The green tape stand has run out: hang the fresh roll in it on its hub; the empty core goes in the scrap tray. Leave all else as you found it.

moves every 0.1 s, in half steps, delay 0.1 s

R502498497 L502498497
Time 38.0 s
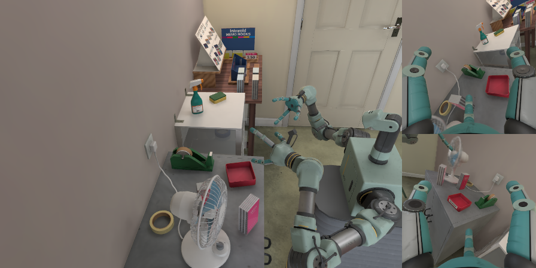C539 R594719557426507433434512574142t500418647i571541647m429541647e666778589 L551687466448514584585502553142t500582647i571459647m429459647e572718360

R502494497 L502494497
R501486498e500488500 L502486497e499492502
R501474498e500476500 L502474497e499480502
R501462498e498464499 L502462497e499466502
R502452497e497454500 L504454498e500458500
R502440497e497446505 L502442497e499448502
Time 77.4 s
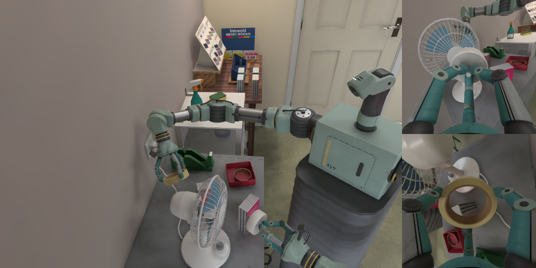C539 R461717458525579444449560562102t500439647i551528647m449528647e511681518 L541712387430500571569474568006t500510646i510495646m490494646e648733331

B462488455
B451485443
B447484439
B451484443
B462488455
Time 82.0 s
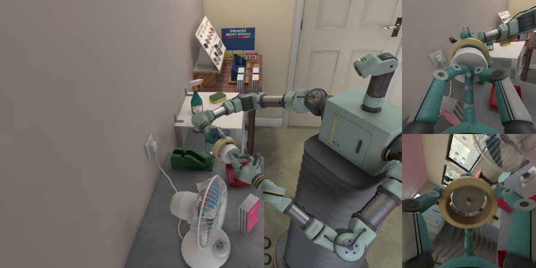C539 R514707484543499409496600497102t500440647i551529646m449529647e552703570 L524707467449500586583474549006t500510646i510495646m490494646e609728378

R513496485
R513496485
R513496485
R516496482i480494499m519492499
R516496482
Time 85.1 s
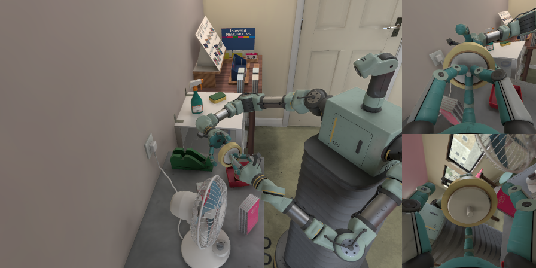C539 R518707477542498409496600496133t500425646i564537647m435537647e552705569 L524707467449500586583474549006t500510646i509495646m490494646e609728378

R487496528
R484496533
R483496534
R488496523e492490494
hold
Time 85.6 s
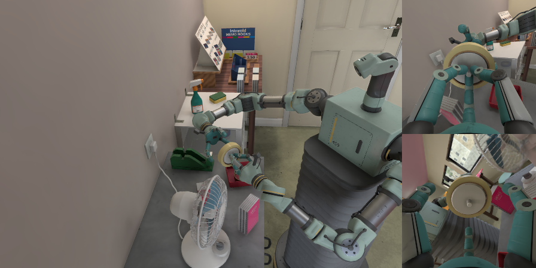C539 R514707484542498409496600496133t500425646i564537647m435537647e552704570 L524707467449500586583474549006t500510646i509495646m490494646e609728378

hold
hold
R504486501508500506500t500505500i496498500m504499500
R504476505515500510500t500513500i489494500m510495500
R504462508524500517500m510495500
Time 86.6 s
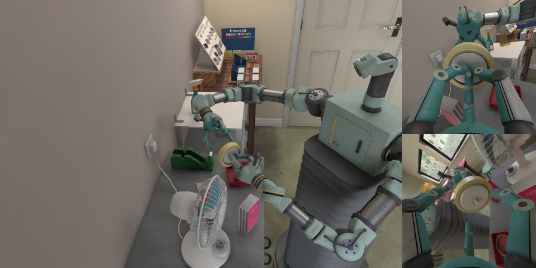C539 R513698487539530413478595523095t500441646i546526647m453527647e552692573 L524707467449500586583475549006t500510646i509495646m490494646e609728378

R503450510536502526500t500509500i490494500m510494500
R506450509536502526500t500509500i490494500m510494500
R508452506536502526500t500509500i496498500m505498500
R510458503536502526500t500512500i495498500m505497500
R513468495536504526500t500512500m504498500
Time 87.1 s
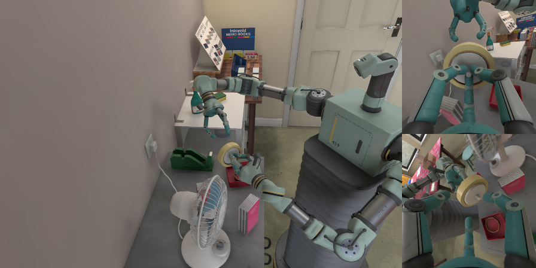C539 R513689490529560426462579549067t500454646i534519647m465520647e550681572 L524707467449500586583474549006t500510646i509495646m490494646e609728378

R518478488535506527500t500502500i494497499m506496499
R522488479535506527500t500502500i499499500m502499500 Lt499492496m510504495
R526494477535506527500t500503499i497498499m504498499
R526496474535506527500t500509499i493495498m508496498
R527496473535506527500t500501500i500499500m501500500
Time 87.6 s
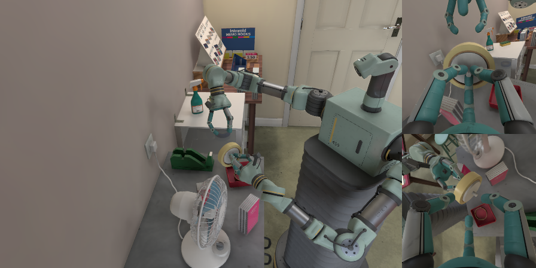C539 R516686487511583445450553569053t500463646i529517646m471517646e547673569 L524707467449500586583474549006t500510646i509495646m490494646e609728378

R527496473535506527500t500499501i503502501m496502501
R529498474535508527500t500498501
R527498475535508527500
R526498474533506526500
R523496477528504523500
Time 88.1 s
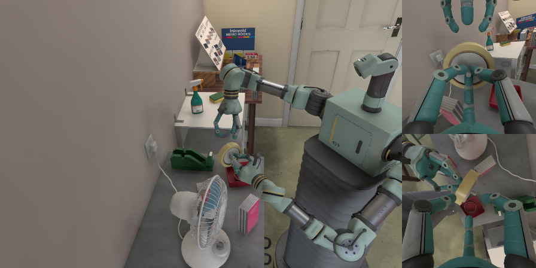C539 R521687482490595470447521582055t500464647i530518647m469518647e543665561 L524707467449500586583474549006t500510646i509495646m490494646e609728378

R518498481522504518500
R511498491
hold
R504496501502500501500
hold
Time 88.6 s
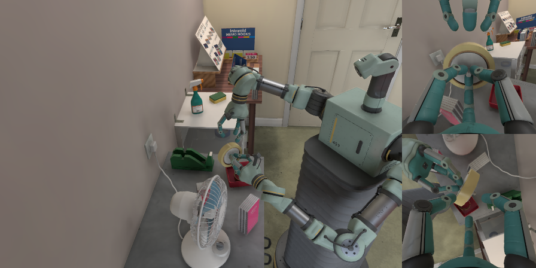C539 R523687480480596482448505585055t500464647i530518647m469518647e541659554 L524707467449500586583474549006t500510646i509495646m490494646e609728378

hold
hold
Rt500491500i496497501m505497500
Rt500490500i497498501m503498501
Rt500490500i497498501m503498501
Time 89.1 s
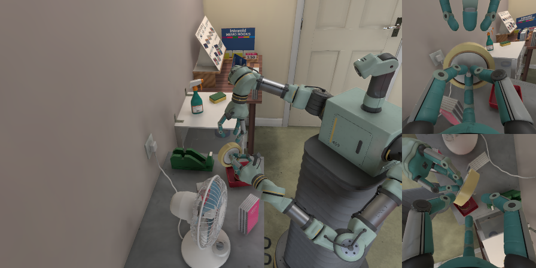C539 R523686480480596482448505585055t500460647i529517647m471517647e541658554 L524707467449500586583474549006t500510646i509495646m490494646e609728378

Rt500492500i496498501m503498501 Lt499492496m509505496
Rm504498501
Ri496498501
Ri496498501m504498501
hold
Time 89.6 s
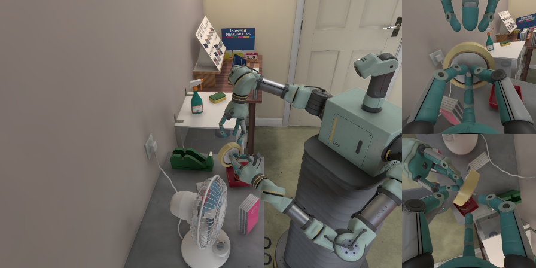C539 R523686480480596482448505585055t500450647i524514649m475514648e541658554 L524707467449500586583474549006t500510646i509495646m490494646e609728378

Ri496498501m504498501
Ri496497500m504498501
Ri495497500m504497500
Ri494497499m506497499
Ri494497499m506496499
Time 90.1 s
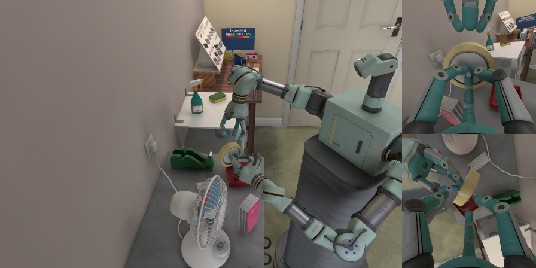C539 R523686480480596482448505585046t500450647i518511649m481511650e541658554 L524707467449500586583474549006t500510646i509495646m490494646e609728378

R503500500i491495497m510494497
R493518503497502500500
R484538506494504498500
R483548503
R488546496i499499500
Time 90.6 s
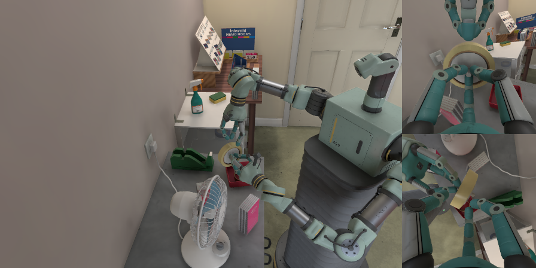C539 R521691480480596480449507586031t500450647i509506647m491505647e541661555 L524707467449500586583474549006t500510646i509495646m490494646e609728378

R495536489
R502526487
R505512489
hold
hold
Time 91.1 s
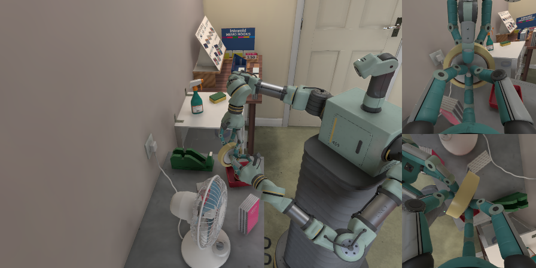C539 R519698479480596480449507586031t500450647i508505647m491505647e540666555 L524707467449500586583474549006t500510646i509495646m490494646e609728378

hold
Rm501499500
R503498500
R503498500
R503498500i500499500
R503498500m500498500
hold
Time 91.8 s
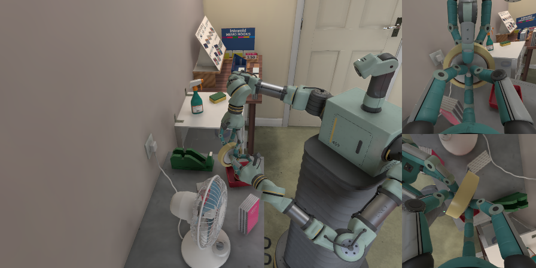C539 R519698479480596480449507586030t500450647i508505647m492504647e540666556 L524707467449500586583474549006t500510646i509494646m490494646e609728378

Rm499499500
Ri500501500
Rm498501500
Rt500517500
Rm499502500
Rt500516500m500501500
Rt500516499i500499500m501500500
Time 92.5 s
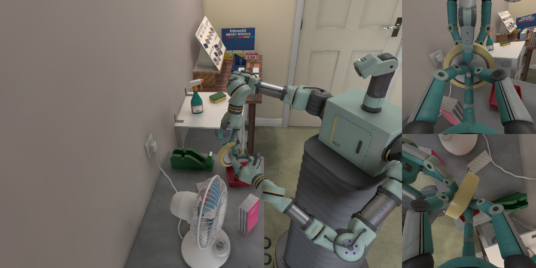C539 R519698479480596480449507586024t500461647i508506647m490506647e540666556 L524707467449500586583474549006t500510646i509494646m490494646e609728378

Rt500517498i500497500m502497500
Rt500516497i500495499m503495499
Ri499491498m504491498
Ri499488496m504487496
Ri498486495m504485494
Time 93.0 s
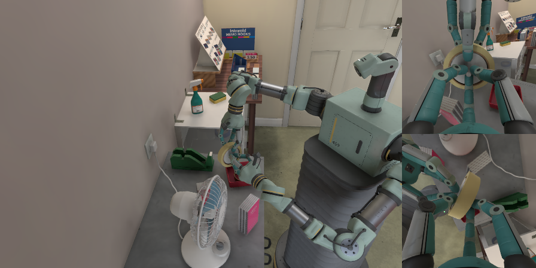C539 R519698479480596480449508586022t500467649i509508648m491509648e540666556 L524707468449500586583474549006t500510646i509495646m490494646e609728379

hold
hold
hold
Rt500514497i498501500m499500500 Lt499492496m510506495
Rt500524493i497501500
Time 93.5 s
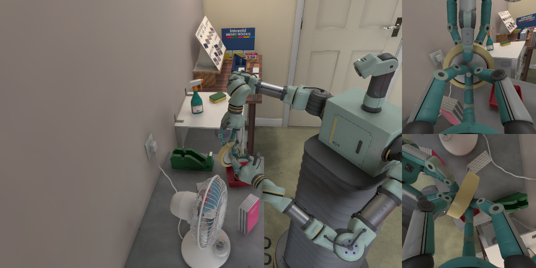C539 R519698479480596480449508586021t500463649i510504647m492505647e540666556 L524707467449500586583474549006t500510646i509494646m490494646e609728378

Rt500524492i496500499m499499499
Rt500524491i497496497m500495497
Rt500524491i497489496m501489496
Rt500524490i498486495m504485494
hold
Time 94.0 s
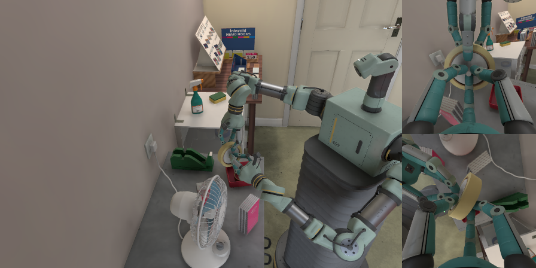C539 R519698479480596480449508586023t500470648i508511647m489511648e540666556 L524707468449500586583475549006t500511646i510495647m490495646e609728379

hold
hold
Rt500504500i501496500m501496500 Lt499496498i495503497m505502498
Lt500499500i499500500m501500500
Rt500504499 Lt500502500i501499500m499499500
Rt500506498i499496499m501497499 Lt500503500i502499500m498499500
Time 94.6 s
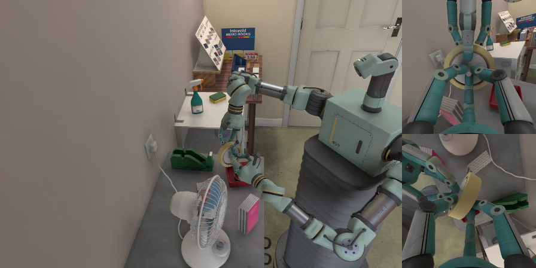C539 R519698479480596480449508586024t500468649i509511648m490510648e540666556 L523707468449500586583474549007t500511647i510494647m490494647e609728379

Rt500507498 Lt500504499i503498499m497499499
Lt500506500i506497500m495497499
Lt500505500i505497500
hold
hold
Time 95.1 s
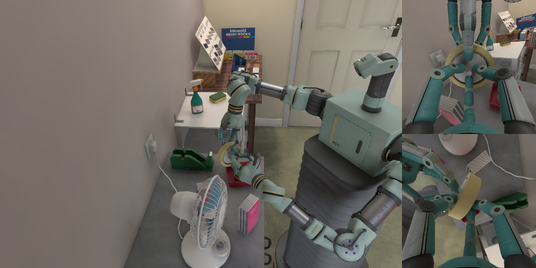C539 R519698479480596480449508586024t500468649i509510648m490510648e540666556 L524707467449500586583474549019t500518647i515491647m484491646e609728378

Lt500501500
R505496496505500503500 L508496496
R507494493513500509500 L512496487
R502496497517500510500 L521496471
R491500509513504507500 L529498457
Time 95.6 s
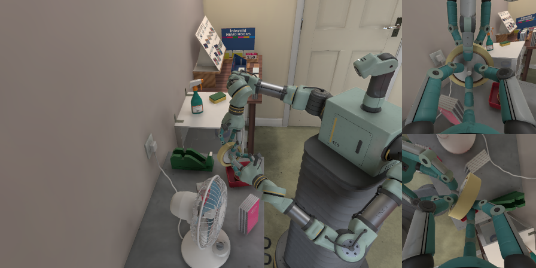C539 R519698479477596484449502586024t500468649i509510648m490510648e540665554 L524707466449500586583474549023t500520647i517490647m483490646e610728378

R476506527505508503500 L536496450
R460510545500510500500 L540496455
R446514562500512500500 L551496463
R431518573500514500500 L569498468
R423520580499516502500 L579498473
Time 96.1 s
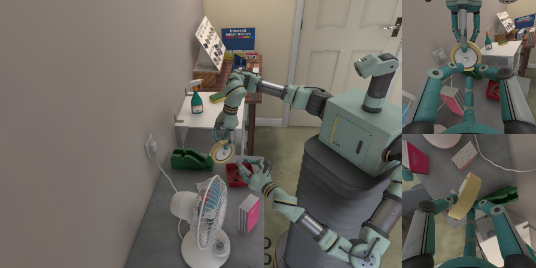C539 R511701487475596490455498589024t500468649i509510648m490510648e541665557 L533707456449500586583474550023t500520647i517490647m483490646e617729369

R418518584499516502500 L576496480
R416518587499516502500 L555498488
R415520589502516501500 L531498495
R413522591502518501500 L513498499501500498500
R413522588502518501500
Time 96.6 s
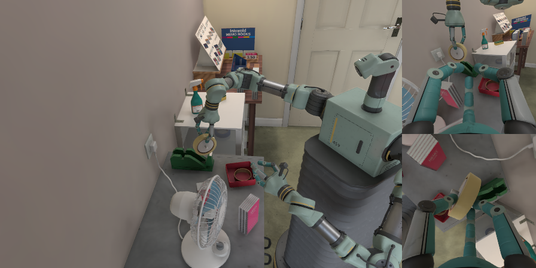C539 R491706507474596492466498594024t500468649i509510648m490510648e546668567 L545707452449500586583475550023t500520647i517490647m483490646e627731361

R416524587500520503500
R418526584500520503500
R428528577500524503500
R439530565500524500500
R456532547500526500500
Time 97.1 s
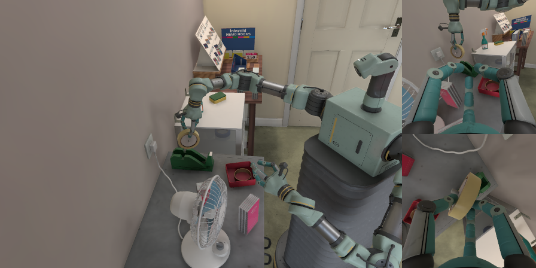C539 R472713527473596497482498598024t500468649i509510648m490510648e546671567 L545707453449500586583474550023t500520647i517490647m483490646e628731361

R470536532500528503500 L503496500
R483540520500532503500
R492546511500534503500
R495542511500532500500
R490534515500526500500
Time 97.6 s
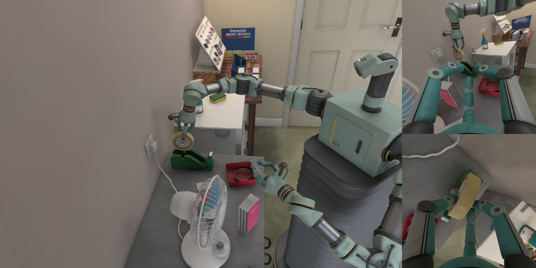C539 R466723534473596503506498600024t500468649i509510648m490510648e545675565 L545707453449500586583474550023t500520647i517490647m483490646e628731361

R488520516500518500500
R493508510
hold
hold
hold
hold
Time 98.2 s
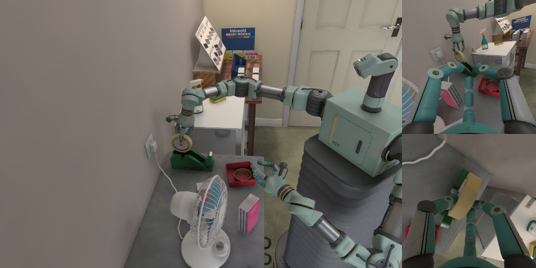C539 R464728536473596506516498599024t500468649i509510648m490510648e543677563 L545707453449500586583474550023t500520647i517490647m483490646e628731361

hold
R504492498
hold
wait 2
R506508502 Lt500504500i504498500m496498500
R509520504502502501500 Lt500513500i511493500m489494500
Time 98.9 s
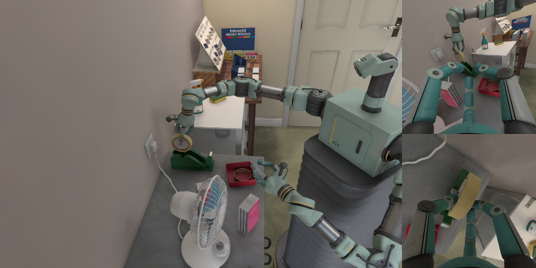C539 R464727536473596506516498599024t500468649i509510648m490510648e543677563 L545707453449500586583474550023t500520647i517490647m483490646e628731361

R508526506 Lt500520500i518489500m482490500
R508520503 Lt500525500i522487500m478487500
R504516501 Lt500526500i524486500m476486500
R506514499 Lt500526500i524486500m476486500
R503508500 Lt500525500i525486500m476486500
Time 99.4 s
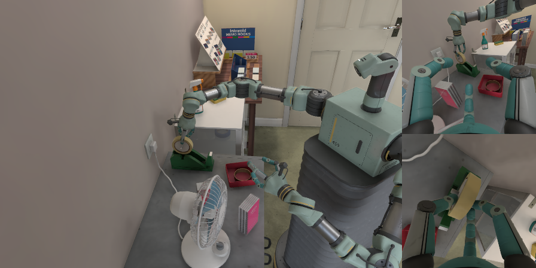C539 R465732537473596507517497598024t500468649i509510648m490510648e544679564 L545707453449500586583474550078t500548647i540477647m460477647e627731361

R503502500499500502500 Lt500524500i521488500m480488500
Lt500517500i516491499m484491500
R506496499
Lt500503499
hold
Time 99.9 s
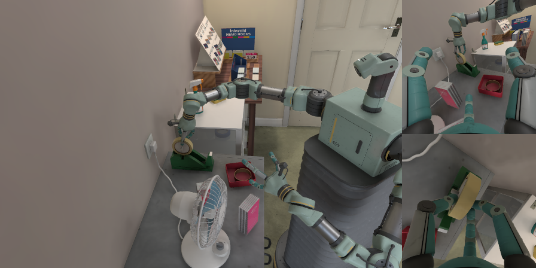C539 R464734537473596507517498598024t500468649i509510648m490510648e544680565 L545707453449500586583474550142t500581647i570459647m429459647e628731361

hold
R503504500
R504514498501500498500
R502524497
R502528497
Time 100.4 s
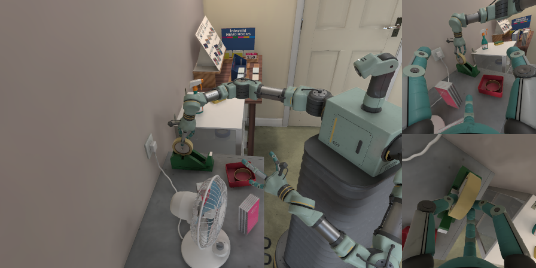C539 R465735537473596507517498598024t500468649i509510648m490510648e544681565 L545707453449500586583474550142t500582646i571459647m429459647e628731361

R503536500
R504540498
R506540499
R504534498
R504528501
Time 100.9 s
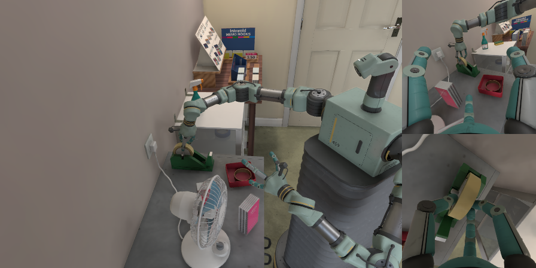C539 R464744537473596507517497598024t500468649i509510648m490510648e544685564 L545707453449500586583474550142t500582646i571459647m429459647e628731361

R504522498
R504514498
hold
hold
R504498501t500492500i504502500m496502500
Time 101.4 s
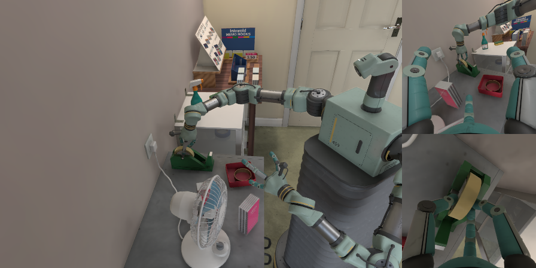C539 R464749537473596507517498598024t500468648i508511648m490511648e544687563 L545707453449500586583474550142t500582646i571459647m429459647e628731361

Rt500488501
Rt500486502
Rt500489500i504501500m496501500
Rt500493499i505500500m495500500
Rt500496498i505499500m495499500
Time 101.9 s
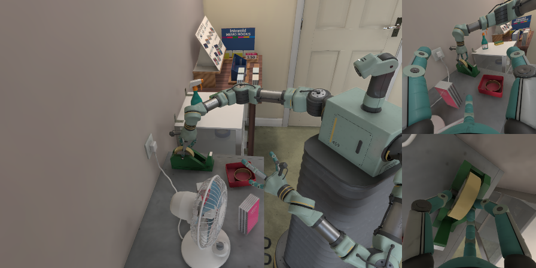C539 R464750537473596507517497598039t500453650i512512648m486512648e544687563 L545707453449500586583474550142t500582646i571459647m429459647e627731361

Rt500495498i505499500m495500500
Rt500495498i505500499m496501499
Ri504501499m496501499
Ri504502499m496501499
Ri503502500
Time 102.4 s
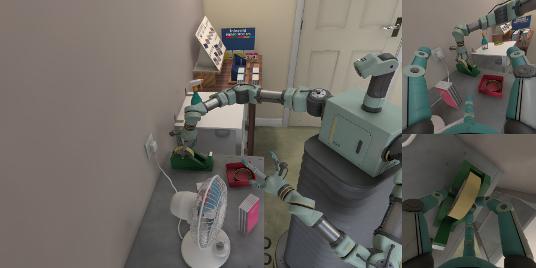C539 R464750537473596507517497598051t500446647i519512647m480512647e544687564 L545707453449500586583474550142t500582646i571459647m429459647e627731361

hold
hold
R504482498i501500500
R503466500
R504450501
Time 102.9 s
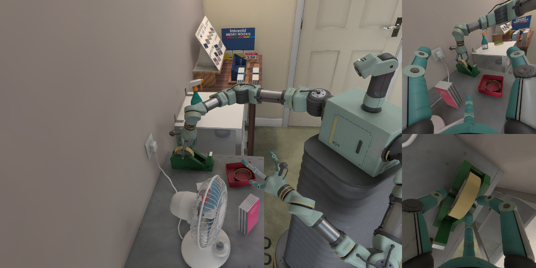C539 R464749537473596507517497598055t500445647i522513647m477513646e544687564 L545707453449500586583474550142t500582646i571459647m429459647e627731361

R509442501
R524428497
R539418493
R551426490
R554446487
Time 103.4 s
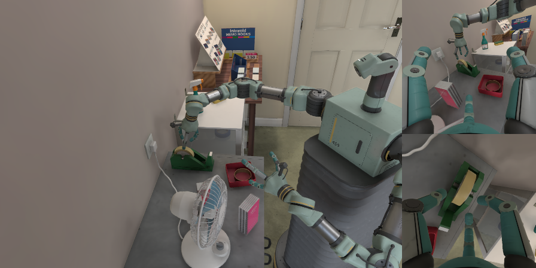C539 R468734536473596507517498598055t500445647i523513647m477513646e546681567 L545707453449500586583474550142t500582646i571459647m429459647e627731361

R540472489
hold
R507496497
hold
R503496500
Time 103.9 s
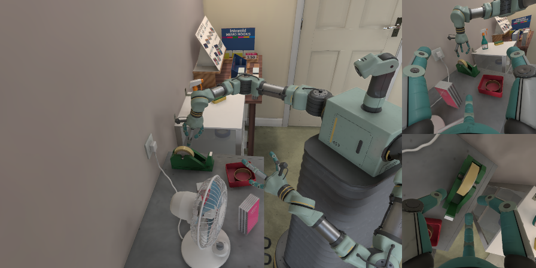C539 R474729535473596507517497598055t500445647i523513647m477513646e548678571 L545707453449500586583474550142t500582646i571459647m429459647e627731361

hold
hold
hold
hold
hold
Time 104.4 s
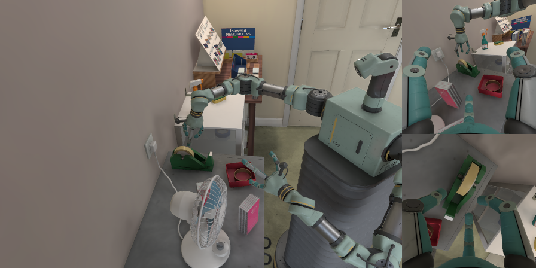C539 R474729535473596507517497598055t500445647i523513647m477513646e548678571 L545707453449500586583474550142t500582646i571459647m429459647e627731361

hold
hold
hold
hold
hold
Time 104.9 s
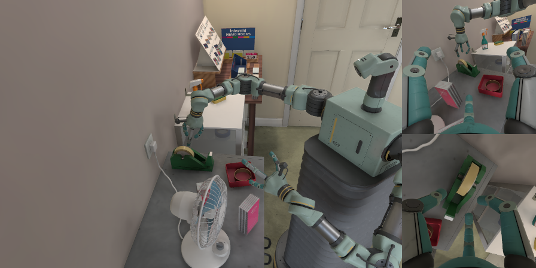C539 R474729535473596507517497598055t500445647i523513647m477513646e548678571 L545707453449500586583474550142t500582646i571459647m429459647e627731361

done
